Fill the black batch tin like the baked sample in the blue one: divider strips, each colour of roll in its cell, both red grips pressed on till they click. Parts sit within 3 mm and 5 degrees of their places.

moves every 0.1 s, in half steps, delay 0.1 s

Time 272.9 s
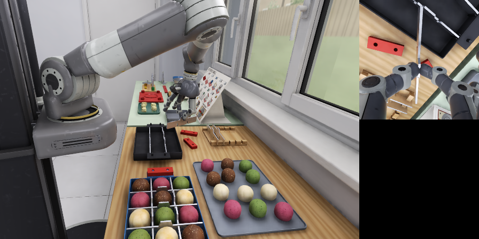C522 R507585477490599507438488578000t500489674i530597676m500509677r470602674e511487378

R434500491499534502500e493490490
R434500489499534502500
R434500489501536504500
R434502489501536504500
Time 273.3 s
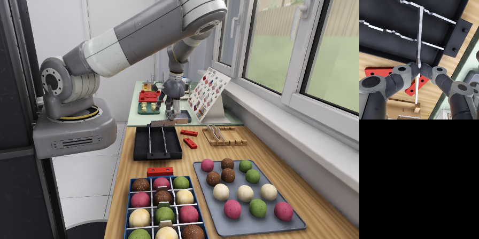C522 R492586475492599509461489591000t500489674i530597676m500509677r470602674e509484376

R440506491499532502500
R456522494499522502500e505504510
R476534497499512502500e514518510
R490526497499506502500e510514507
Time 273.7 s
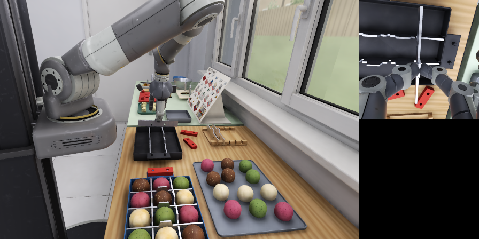C522 R480588473493599511483488598000t500489674i530597676m500509677r470602674e508482377

Re504506501
R500500500
hold
hold
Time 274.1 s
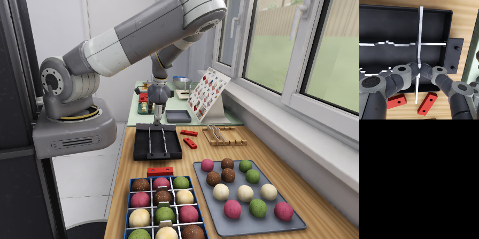C522 R479591473493599511486488598000t500489674i530597676m500509677r470602674e510484378

hold
R500502500502500501500
R498506501
R497508503
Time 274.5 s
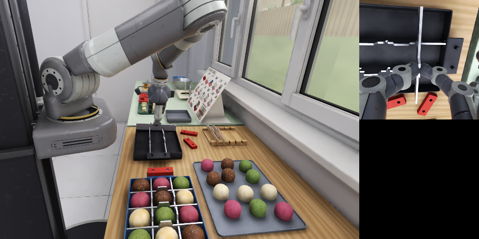C522 R479592473492599511486488598000t500489674i530597676m500509677r470602674e510484378

R497510503
R500510500
R501510498
R500510500501500498500
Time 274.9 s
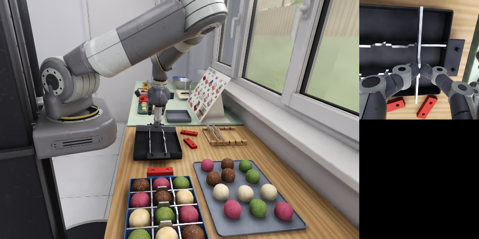C522 R478594474492599512486488598000t500489674i530597676m500509677r470602674e510485379

R502508501
R502508501501500496500
R500508500501500496500
R498510499501500496500
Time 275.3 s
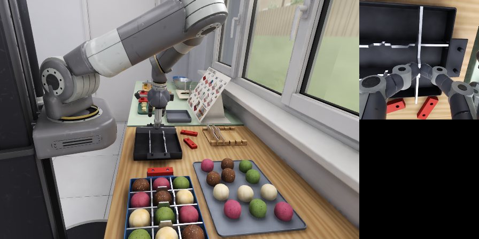C522 R479596474494599512486487598000t500489674i530597676m500509677r470602674e511485380

R498510499499500496500
R498510499
R498510499501500498500
R498510499
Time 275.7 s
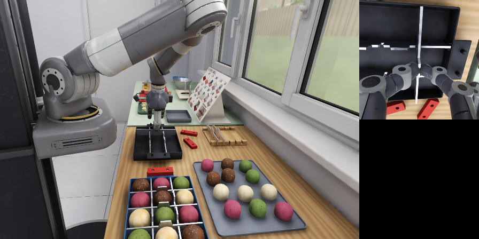C522 R478599474497599512486488598000t500489674i530597676m500509677r470602674e511485383

R498510499
R500512500
R500512500
R500510500501500498500
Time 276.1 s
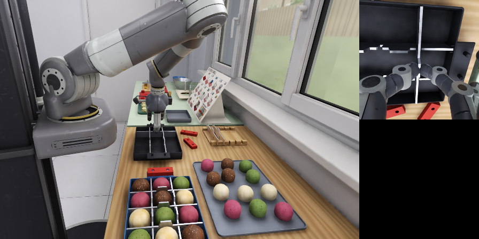C522 R478601474497599512486488598000t500489674i530597676m500509677r470602674e512486384

R500508500
hold
hold
R500500500
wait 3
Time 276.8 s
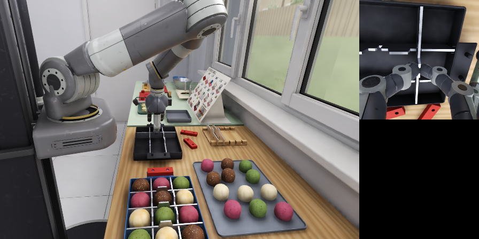C522 R478602474498599512485488598000t500489674i530597676m500509677r470602674e512486385

Rt500522489i500499500m500465479r500506497
Rt500508497m500486494r500502499
Rt500499500i500501500m500501500r500499500
Rt500498500i500501500m500502500
Rt500497500m500502500r500498501
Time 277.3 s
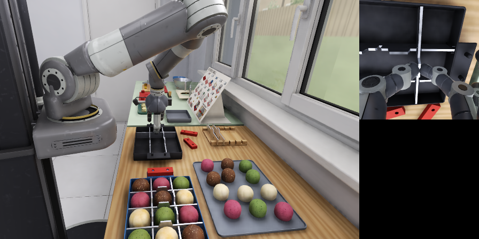C522 R478602474498599512485488598000t500488675i530597676m500510678r470604673e512486385

Rt500496500m500503500
Rt500496500i500505497m500504500r500505498
Ri500506497r500505497
Ri500515491m500503500r500513492
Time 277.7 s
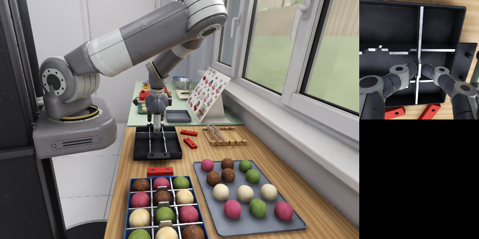C522 R478602474498599512485488598006t500484675i530598675m500514678r470603673e512486385

Rt500498500i500516490r500508494
R500498500t500498501i500514490r500516488
R500478500i500512491r500513490
R502456499500502500500t500500501i500510492m500499500r500515488
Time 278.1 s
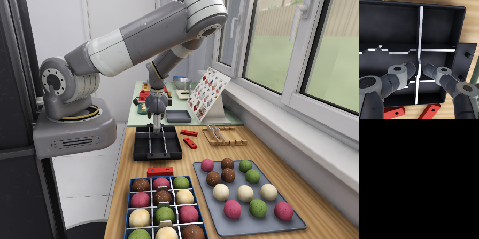C522 R478602474498599512485488598011t500482675i530615665m500516678r470610669e512486385

R516450501500512500500t500503499i500505495m500494498r500509493
R536458504500524500500t500501500i500503497m500499500r500507494
R548476508499532502500t500506498i500500499m500492497r500502498e494496484
R552492507499536502500t500500501i500505496m500502501r500502498e500504492
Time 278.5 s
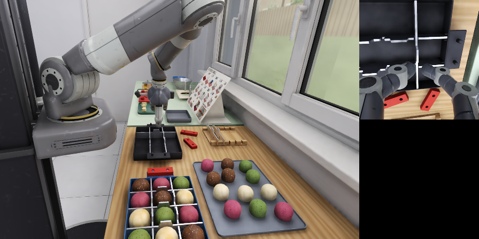C522 R482592474499599513495487599007t500482675i530620661m500513677r470623659e508481380

R554500507500536500500e502504499
R552502507500536500500t500498501i500505496e502502501
R552500507500536500500i500504496e501502502
R554500507499536498500i500502498e501500504
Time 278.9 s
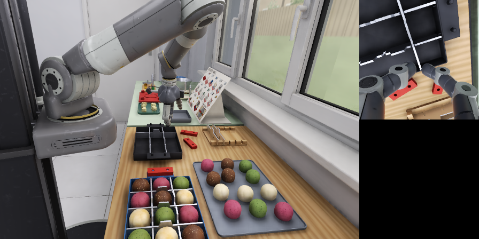C522 R494592476502599512522488597008t500483676i530623659m500514678r470625657e508482379

R554500507499536498500e502502507
R552500509500536500500
R552500507500534500500
R552500507501534498500
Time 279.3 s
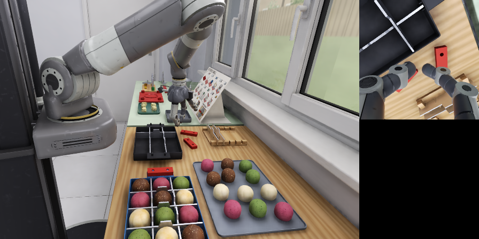C522 R507592477505599510551488585009t500483676i530625657m500515678r470625657e509483380

R552498509501536498500
R554500507500536500500
R554500507500536500500e507510510
R552500507501536498500e509512511
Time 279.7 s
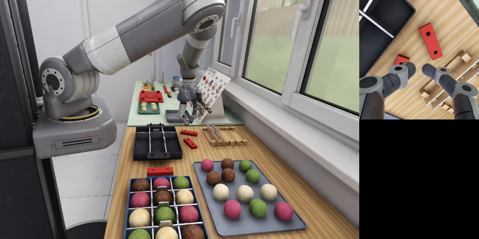C522 R518592479508599509570488571009t500483676i530625657m500515678r470625657e510483382

R552500507501536498500
R554500509501536498500
R554500509500534500500
R554500507500534500500
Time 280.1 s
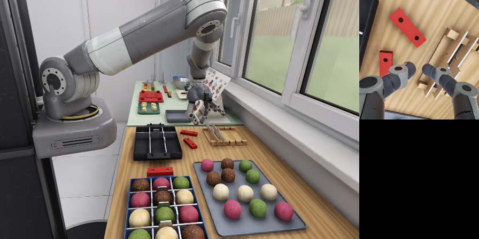C522 R529592480510599506587488548009t500483676i530625657m500515678r470625657e511485385

R552500507501536498500
R548504508501534498500e507514519
R540510507500526500500e510520517
R530518504500518500500e511520513
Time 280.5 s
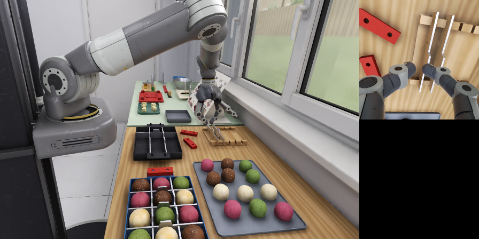C522 R542592482511599503597488521009t500483676i530625657m500515678r470625657e514489391

R514514502501510498500
R504506499
hold
hold
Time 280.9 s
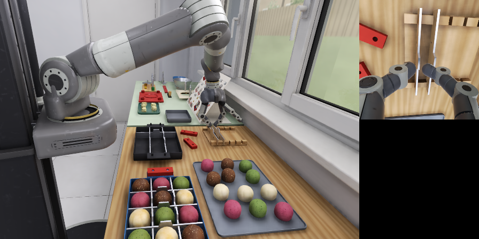C522 R545595483512599502598488515009t500483676i530625657m500515678r470625657e514490392

R500514500498500499500
R499530502
R499530502
R500518500
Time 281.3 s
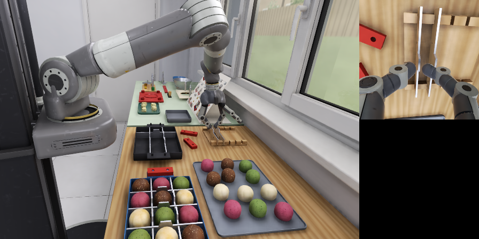C522 R545598483512599501598488515009t500483676i530625657m500515678r470625657e515491393

R500508500
hold
hold
Rt500504500m500497500
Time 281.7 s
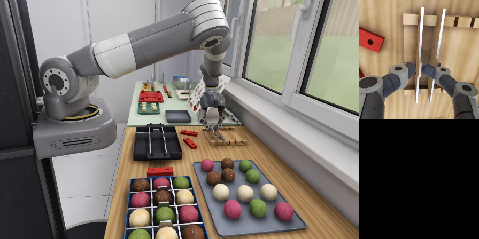C522 R545601483512599502598488515009t500483676i530625657m500515678r470625657e516493394

Rt500505500m500496500
Rt500505500m500496500
Rt500505500m500496500
Rt500501500m500499500
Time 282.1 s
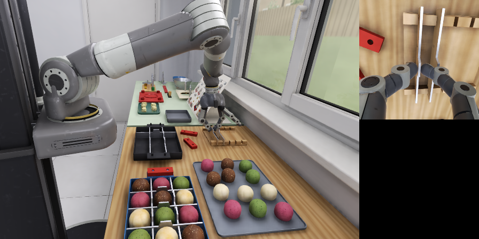C522 R545601483512599502598488515003t500486676i530625657m500512678r470625657e516493393

Rt500511495i500496503m500483492r500496503
Rt500521488i500493506m500467481r500493506
Rt500529483i500493506m500458472r500493506
Ri500492506r500492506
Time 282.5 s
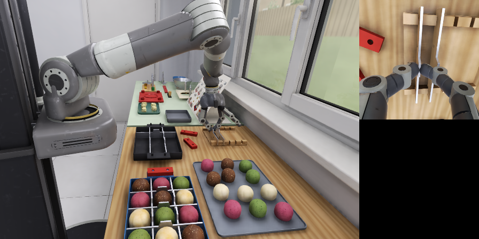C522 R545601483512599502598488515000t500489675i530621660m500510677r470622659e516493393

R500496500i500492506r500492506
R500480500i500492506m500459473r500492506
R500462500i500492505r500492505
R500448500i500492505r500492505e488476490
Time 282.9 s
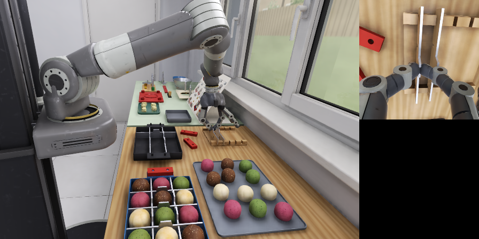C522 R545598483512599502598488515000t500489675i530611668m500510677r470611667e514490393

R500444500i500492505r500492505e488476490
R501450498i500492505r500492505
R500460500i500493504r500492504
R500478500
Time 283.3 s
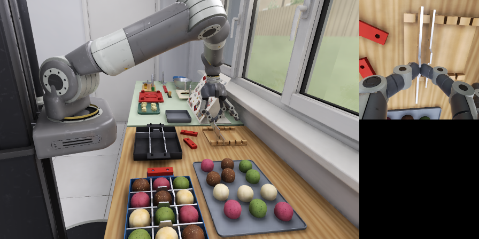C522 R545588483512599502598488515000t500489675i530603673m500510677r470603673e512486391

hold
Ri500498501r500497501
hold
B499500500
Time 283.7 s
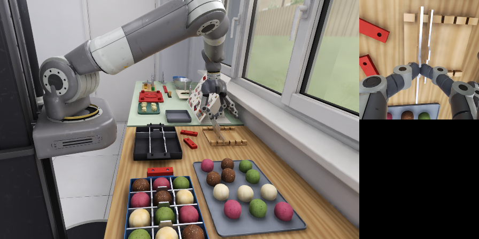C522 R545585483512599502598488515000t500489675i530598675m500510677r470596676e512485391

B490500500
B475500500
B461500500
B454500500
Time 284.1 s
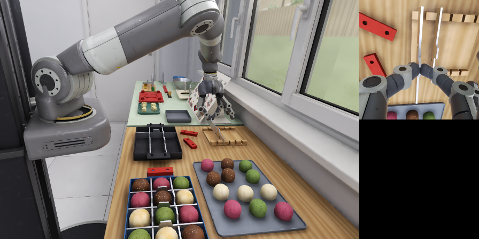C522 R539585480512599501598488515000t500489675i530598676m500510677r470595676e507485389

B456500501
B465500501
B480500500
hold
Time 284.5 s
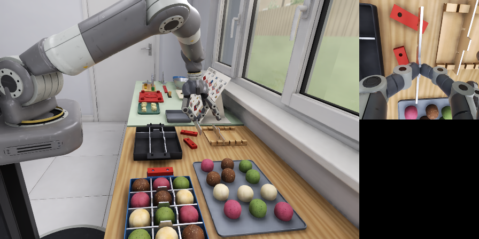C522 R522585473512599502598488515000t500489675i530597676m500510677r470595676e490485382

hold
hold
hold
R490500497500490500500
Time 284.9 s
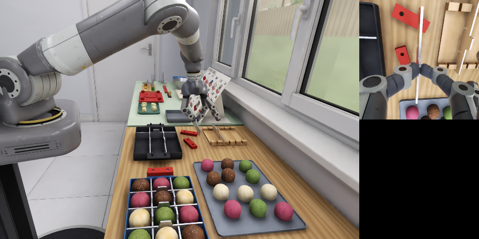C522 R522585472512599502598488515000t500489675i530597676m500510677r470595676e489485381

R481500493500480500500
R472498488502472501500
R466500488502466501500
R466502488502462501500
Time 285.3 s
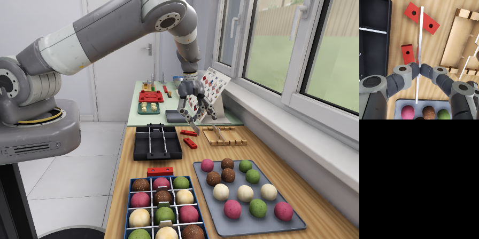C522 R518585471511599504594488531000t500489675i530597676m500510677r470595676e488483378

R464500488502462501500e496500470
R465498486499464502500e498502470
R467500486499464502500
R466502488501462502500
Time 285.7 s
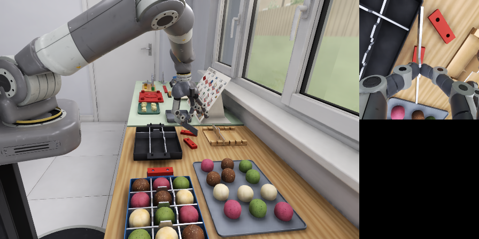C522 R510585468509599508581488557000t500489675i530597676m500510677r470595676e487483372

R464500488501462502500
R464498488502462501500
R466500488500464500500e497504476
R466500488499464502500
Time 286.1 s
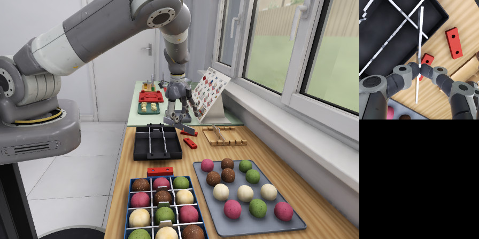C522 R502585465506599511561487578000t500489675i530597676m500510677r470595676e486482366

R466500488501464502500
R466500488501462502500
R464500488499462502500
R466500488499464502500
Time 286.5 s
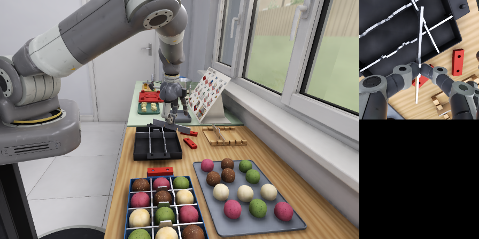C522 R494585463501599513534487593000t500489675i530597676m500510677r470595676e485483361

R467500486499464502500e499508483
R467500486499464502500
R466500488501464502500
R465502490499464502500
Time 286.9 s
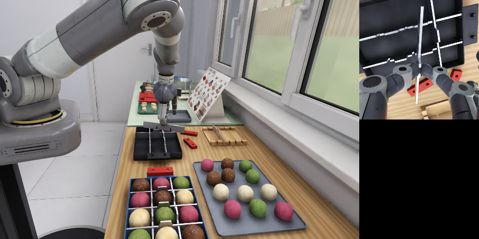C522 R487585460497599513510487599000t500489675i530597676m500510677r470595676e484484358

R468510489499466502500
R477524493499476502500
R487534496499486502500e514522502
R494524498500492500500
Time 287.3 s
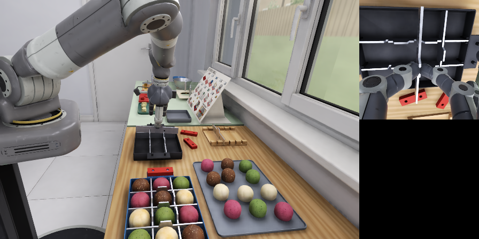C522 R481589458493599512488487599000t500489675i530597676m500510677r470595676e485485357

R498508499500498500500
hold
hold
hold
R502504501
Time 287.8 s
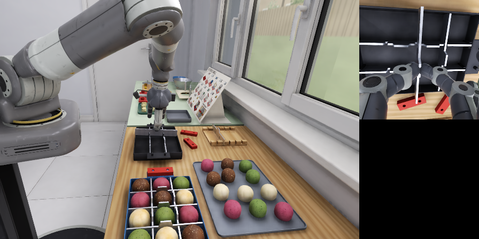C522 R480591458493599512486487598000t500489675i530597676m500510677r470595676e486487358

R504508501
R502510501
R500510500
R500512500
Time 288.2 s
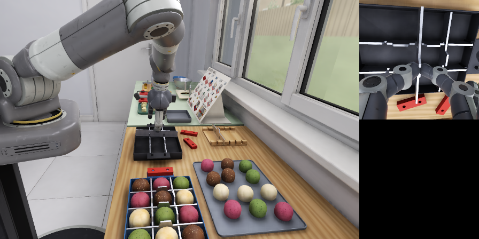C522 R481593458493599512486487598000t500489675i530597676m500510677r470595676e486488358

R500510500
R502508501499500498500
R502506501
R502508501501500496500
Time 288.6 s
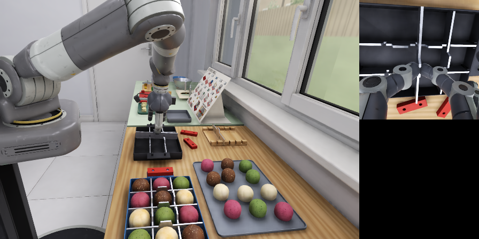C522 R481595458493599511486488598000t500489675i530597676m500510677r470595676e487488359

R501510498501500496500
R499510498501500496500
R498510501501500496500
R498510499501500496500
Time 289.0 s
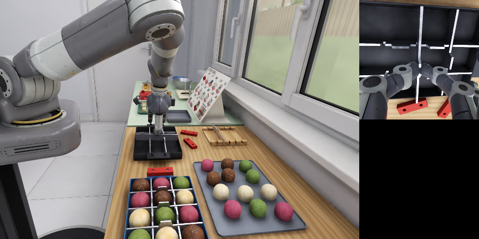C522 R481597458496599512486488598000t500489675i530597676m500510677r470595676e487488360

R500512500
R500512500
R500510500
R500510500
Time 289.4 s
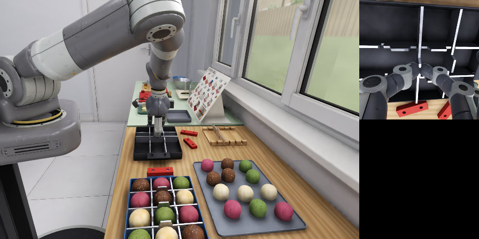C522 R481600458497599512486488598000t500489675i530597676m500510677r470595676e488489361

R500510500501500498500
R498510499
R498508499
hold
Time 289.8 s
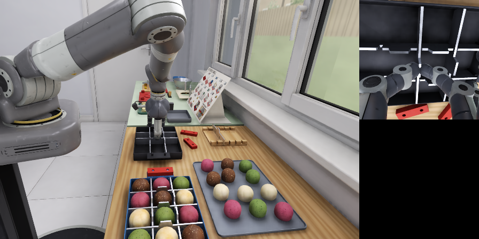C522 R481602458498599512486488598000t500489675i530597676m500510677r470595676e488489361

R500504500t500526485m500458472
hold
hold
R500500500
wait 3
Rt500518491m500471484
Rt500504498m500492497
Rt500499500m500501500
Rt500498500m500502500
Rt500497500m500503500
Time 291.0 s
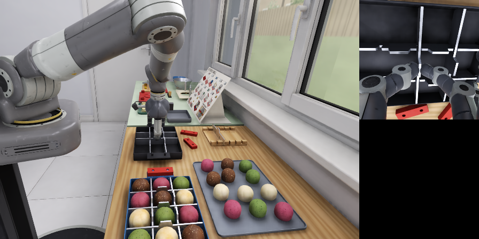C522 R481602458498599512486488598000t500488675i530597676m500512677r470595676e488489362

Rt500496500m500503500
hold
Rt500497500i500506497m500502500r500507497
Rt500497500i500515491m500502500r500518490
